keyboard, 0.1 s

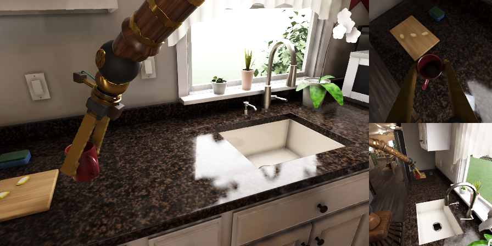R -307 352 567, -50 85 14, 27 0 96, 84. Camera 696, -1 41 91, 100 3 0

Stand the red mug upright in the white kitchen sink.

> d10 w7 x9
